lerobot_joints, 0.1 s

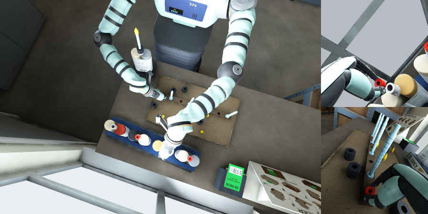R joints 59 35 -60 90 103 -63 9, 447 8 35, -32 13 -94, 38 92 0, 8, tips 13 24 104, 13 51 105, 5 37 56. L joints 96 28 -55 42 83 -82 53, 730 106 267, 0 0 -100, -100 8 0, 8, tips 14 -24 104, 13 -52 105, 6 -38 52. Torso joints 229. Base. Camera 721 90 1061, -20 -7 -98, -31 95 0
{"right_j1.pos": 59.0, "right_j2.pos": 35.5, "right_j3.pos": -59.8, "right_j4.pos": 90.4, "right_j5.pos": 102.6, "right_j6.pos": -62.9, "right_j7.pos": 8.6, "right_grip.pos": 9, "right_thumb_x.pos": 12.5, "right_thumb_y.pos": 23.5, "right_thumb_z.pos": 104.1, "right_index_x.pos": 13.0, "right_index_y.pos": 50.9, "right_index_z.pos": 105.3, "right_middle_x.pos": 5.1, "right_middle_y.pos": 36.6, "right_middle_z.pos": 56.3, "left_j1.pos": 95.7, "left_j2.pos": 27.8, "left_j3.pos": -54.8, "left_j4.pos": 42.0, "left_j5.pos": 82.6, "left_j6.pos": -82.0, "left_j7.pos": 52.6, "left_grip.pos": 10, "left_thumb_x.pos": 13.6, "left_thumb_y.pos": -24.4, "left_thumb_z.pos": 104.4, "left_index_x.pos": 12.8, "left_index_y.pos": -51.9, "left_index_z.pos": 105.4, "left_middle_x.pos": 5.7, "left_middle_y.pos": -38.1, "left_middle_z.pos": 52.1, "t1.pos": 229.1, "forward.pos": 0.0, "left.pos": 0.0, "turn_left.pos": 0.0}

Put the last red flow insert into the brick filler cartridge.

{"right_j1.pos": 59.8, "right_j2.pos": 36.3, "right_j3.pos": -59.6, "right_j4.pos": 91.6, "right_j5.pos": 103.3, "right_j6.pos": -63.5, "right_j7.pos": 9.9, "right_grip.pos": 0, "right_thumb_x.pos": 13.2, "right_thumb_y.pos": 32.0, "right_thumb_z.pos": 101.6, "right_index_x.pos": 14.6, "right_index_y.pos": 38.9, "right_index_z.pos": 101.4, "right_middle_x.pos": 5.1, "right_middle_y.pos": 36.6, "right_middle_z.pos": 55.2, "left_j1.pos": 95.7, "left_j2.pos": 27.8, "left_j3.pos": -54.8, "left_j4.pos": 42.1, "left_j5.pos": 82.6, "left_j6.pos": -82.1, "left_j7.pos": 52.7, "left_grip.pos": 0, "left_thumb_x.pos": 13.9, "left_thumb_y.pos": -35.2, "left_thumb_z.pos": 101.4, "left_index_x.pos": 15.0, "left_index_y.pos": -41.8, "left_index_z.pos": 102.3, "left_middle_x.pos": 5.7, "left_middle_y.pos": -38.2, "left_middle_z.pos": 52.1, "t1.pos": 229.1, "forward.pos": 0.0, "left.pos": 0.0, "turn_left.pos": 0.0}
